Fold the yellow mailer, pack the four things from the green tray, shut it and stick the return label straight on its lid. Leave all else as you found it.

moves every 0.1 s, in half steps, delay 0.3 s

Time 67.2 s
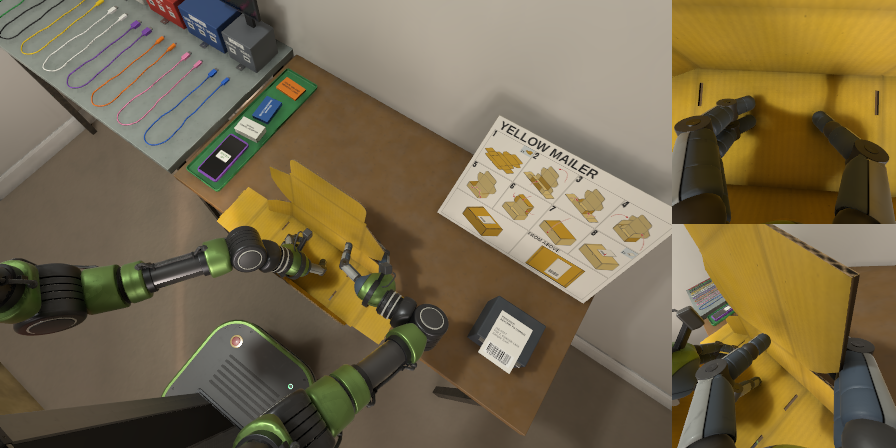C568 R512707325473530591593533517029t500476646i512523647m488522646e483654233 L480731326527586543578507438063t500541645i512461646m488461646e374658283

R531518546470534541500 L496486499m500495501
R518510526483520524500 L493474502499496504500m500499500
L467468522488478505500m500503499
Rm500500501 L433470547474456505500t500493499
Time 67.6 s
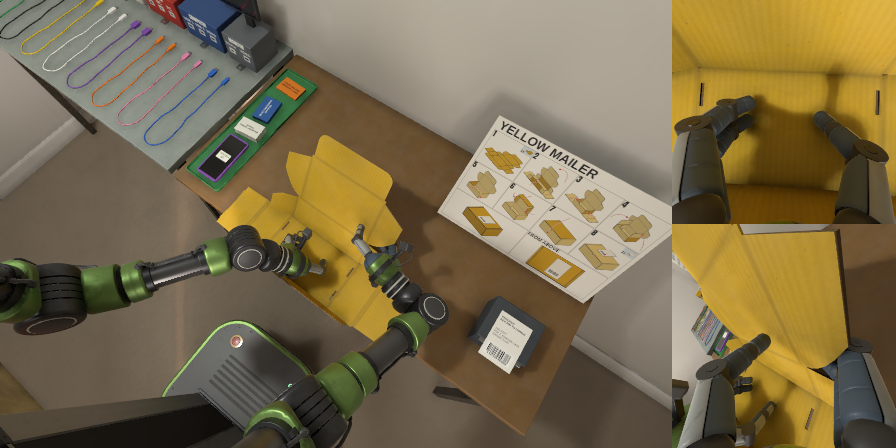C568 R519711334480542588578562488029t500476646i512523647m488522646e486652237 L480730326526586543578507438071t500547646i512461646m488457647e373659283

R498498499500502500500m500501501 L404474566464438502500t500490499
Rm500501500 L393478578460428501500m500501500
L390480581461424499500m500501500
L390482581463422500500t500498500
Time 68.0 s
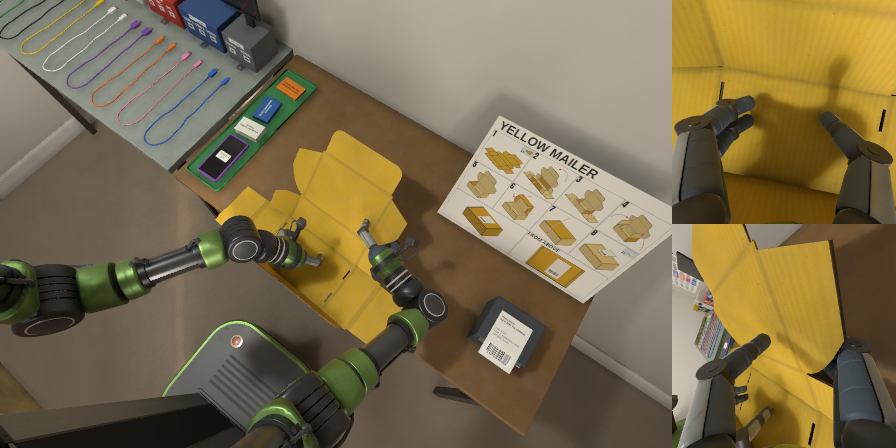C568 R520711335482544588574565483029t500476646i512522647m488522647e486652237 L472726332517591537588503452068t500545646i512461646m488459647e371659281

L389488577465420498500
L389494575467418499500
L394504574469418500500
L402514574471418500500
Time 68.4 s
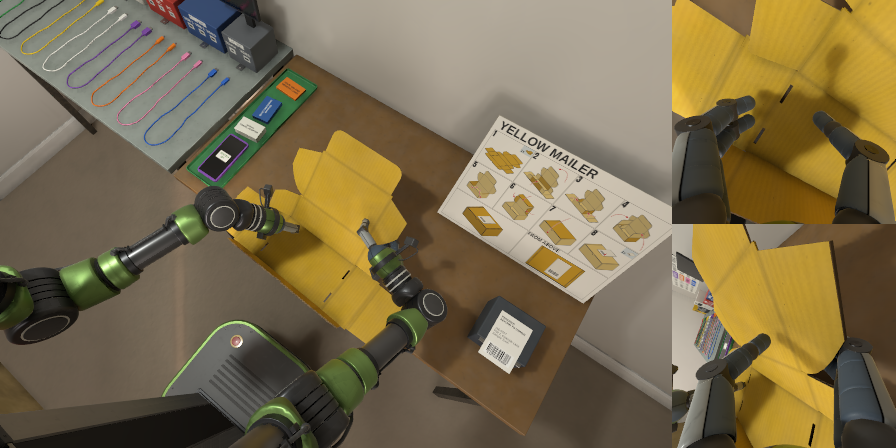C568 R520711336482544588574565483029t500476646i512522647m488522646e486652237 L454723345505598521600496492064t500541645i512461646m488460647e368658279

L424526572475424499500
Ri500500499 L445534568481432501500
L468538547487452501500
L482538526
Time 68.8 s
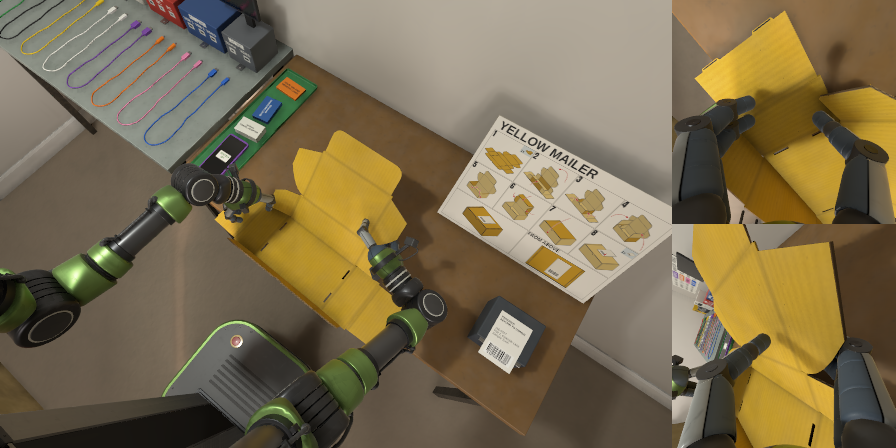C568 R520711335482544588574565483029t500476646i512522647m488522646e486652237 L440724355500600507595498531063t500541645i512461646m488460647e369658279

L493536509
R497498497 L496534501
L498524499
hold
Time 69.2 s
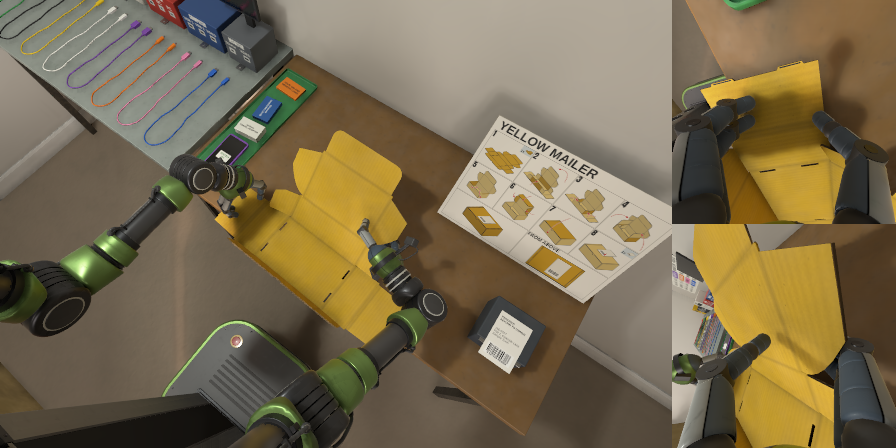C568 R520711336482544588574565483029t500476646i512522646m488522646e486652237 L435731362500600499584501554063t500541645i512461646m488460647e372658283

hold
Lt500501501
Li500500501m500502501
Lt500502501
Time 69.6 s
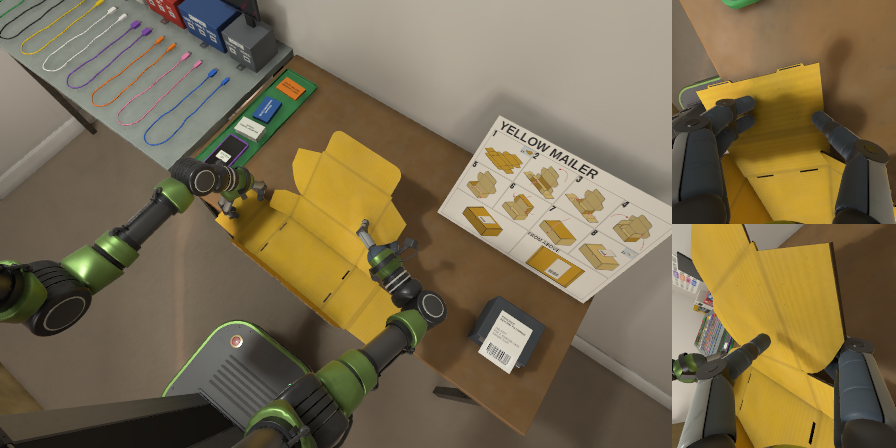C568 R520711335482544588574565483029t500476646i512522646m488522646e486652237 L435732362500600500584500554063t500540645i512460646m488459646e372658284

Lt500503501
Lm500503501
R499500502
Lt500504501m500503501
R499500504 Lm500504501
Li500500501
Lt500504501
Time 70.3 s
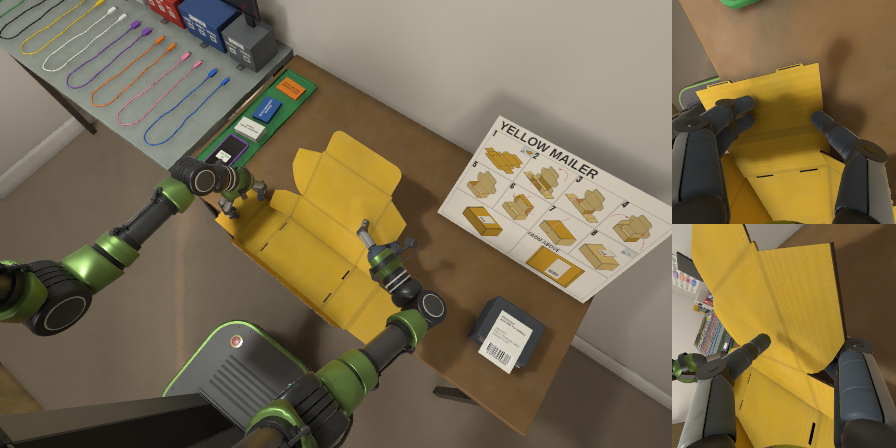C568 R520711335482544588574565483029t500476646i512522646m488522646e486652237 L435732362500600500584500554063t500539645i512460646m488459646e372658284

R499500502 Li500500501
Lt500504501m500504501
Li500500501
R489496488504498493500 Lt500505500
R472488465513492483500
R459484445523482469500
R455482437528472458500 Lm500504500
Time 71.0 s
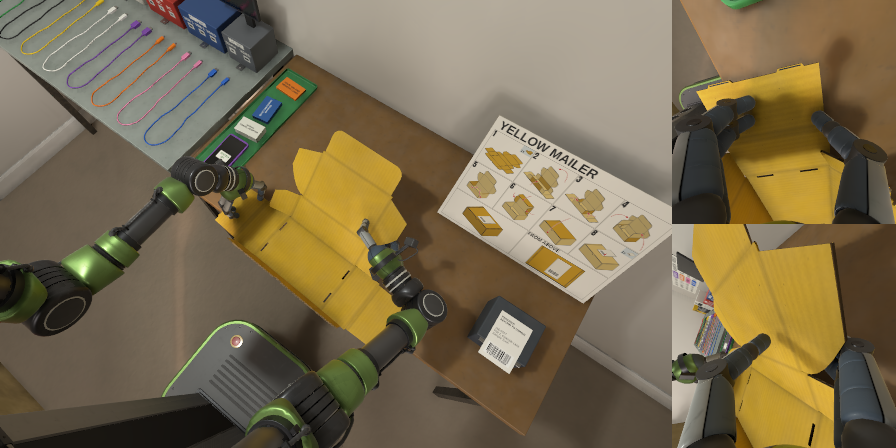C568 R520711335482544588574565483029t500476646i512522646m488523646e486652237 L435732362500600500584500554063t500540646i512461647m488460647e372658284

R457484440533466449500 Lt500505501
R458488444535466443500 Lt500505501i500499501m500504500
R460496449536468439500
R462502450537472436500
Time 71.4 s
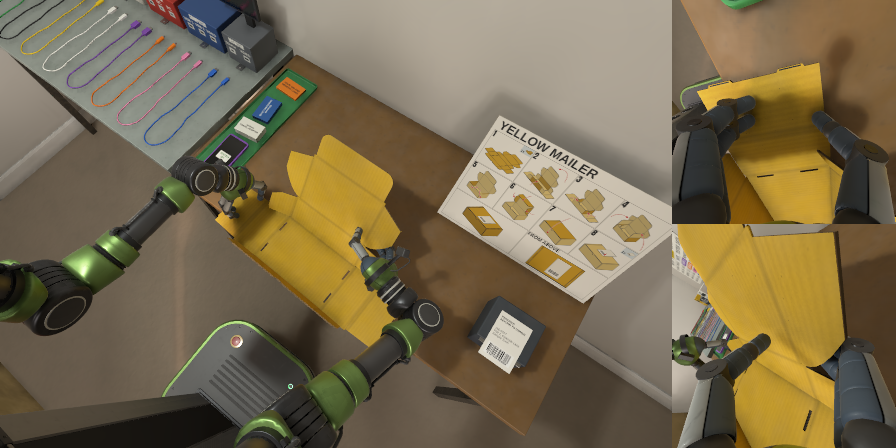C568 R515709329481538590583555495030t500476646i512522646m488523647e481655232 L435732362499600499584501554063t500540645i512461647m488460647e373658284

R464506452536474433500m500498500 Li500498501
R463510454530474432500i500500501
R466512457524474430500m500497499
R466514457514476427500m500496499 Lm500504500
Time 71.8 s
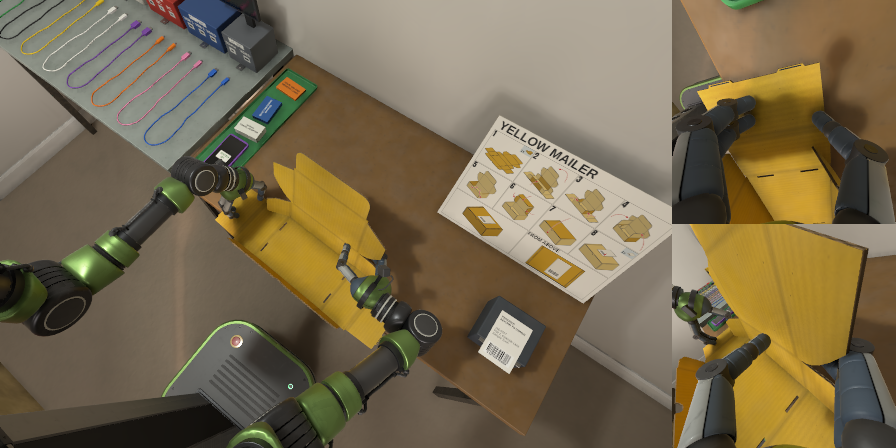C568 R509707320476527593595524518030t500476646i512522646m488524647e477656228 L435732362499600500584501554063t500540645i512461647m488460647e372658284

R472514465509480438500
R481510478503488459500m500495499 Lt500505501i500497501
Ri500497499
hold
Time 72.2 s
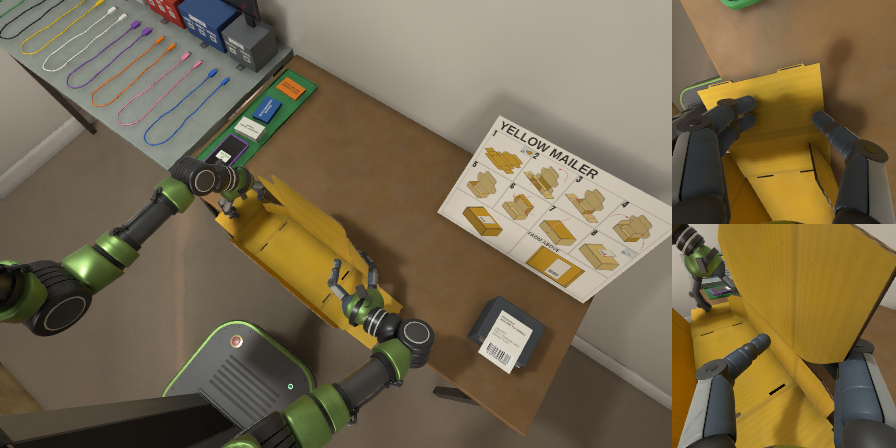C568 R504709313472524593593483532031t500476646i512524647m488524647e470658223 L435732362499600500584501554063t500541645i512461647m488460647e373658284

Ri500496499m500496499
Ri500496499
R497500503
Ri500496499m500497499 Lt500504500
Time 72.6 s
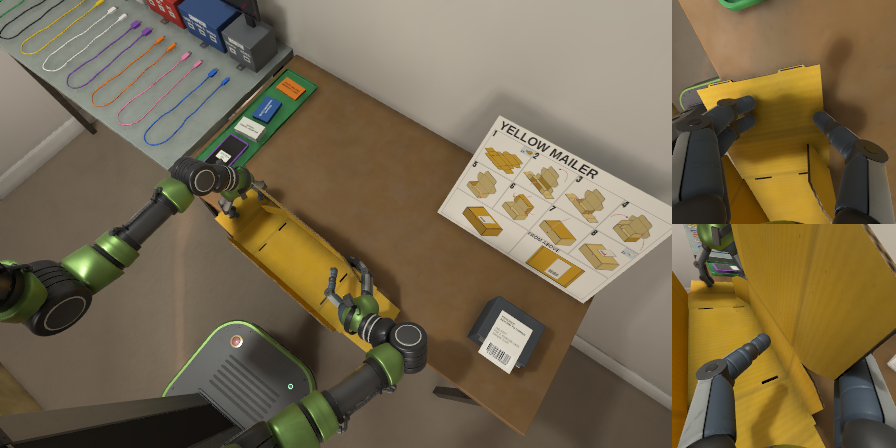C568 R502710310472527592587466536030t500476646i512524647m488523647e466658220 L435732362500600500584500554064t500541646i512461647m488460647e373658284

Ri500496499 Li500497500
R486504492492504498500i500495499
R463510471483510495500m500497499 Li500496500
R446516456466514495500 Lt500503501i500496501
R439520452449516496500m500497499
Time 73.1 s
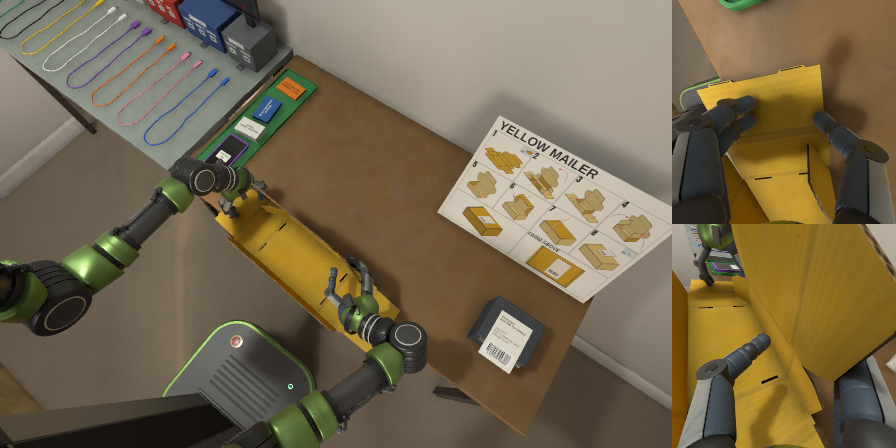C568 R501710310472527592587466536029t500476646i512523647m488522647e465658220 L435732362500600500584500554064t500542645i512461646m488460646e373658284

R442524456437512503500
R449532461433508516500
R461530468442506523500i500502500 Li500497501
Ri500503501m500492498 Lt500502500m500503501
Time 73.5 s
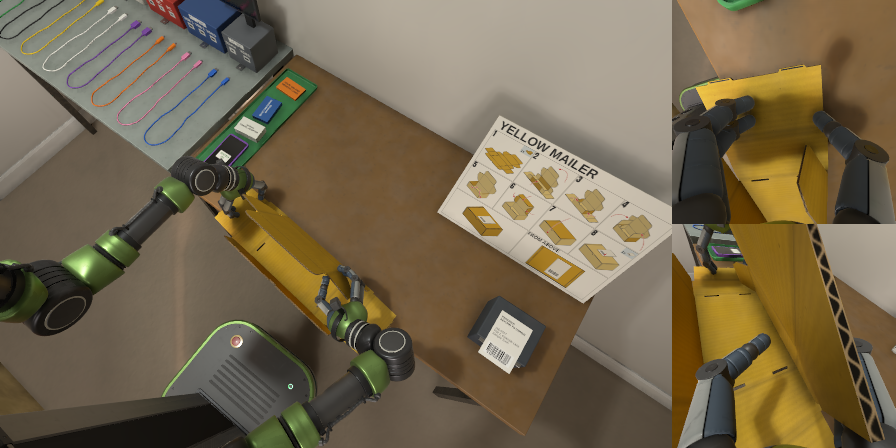C568 R494713303479545587588470537029t500476646i512520646m488524647e454658212 L435732362500600500584500554064t500542646i512460646m488461646e373658284

Rm500489498
Rm500486497 Lt500501500
Ri500501500m500483496
Rm500481496 Lm500502501
